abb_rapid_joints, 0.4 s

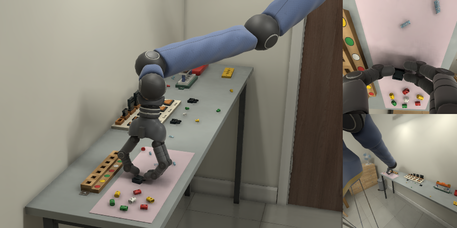R joints 47 12 -22 44 -63 -58 -58, 1004 -200 8, 17 10 -98, -64 76 -3, 19, tips 0 -23 158, 15 17 159, -15 20 160. Torso joints 881. Base. Camera 1591 1065 722, -44 -83 -35, -88 47 1
MoveAbsJ [47.1,11.8,-22.0,43.6,-63.1,-58.5,-58.5], vmax, fine, tool0;
g_MoveTo 19.1;
Set_thumb [0.0,-23.2,158.3];
Set_index [15.2,17.2,159.5];
Set_middle [-15.2,19.7,160.0];
Set_torso [881.0];
Set_base [0.0,0.0,0.0];

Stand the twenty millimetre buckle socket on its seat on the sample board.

MoveAbsJ [47.1,11.8,-21.9,43.8,-63.4,-58.6,-58.2], vmax, fine, tool0;
g_MoveTo 1.2;
Set_thumb [0.0,-14.3,154.6];
Set_index [15.2,12.1,156.9];
Set_middle [-15.2,11.7,157.1];
Set_base [0.1,0.0,0.0];
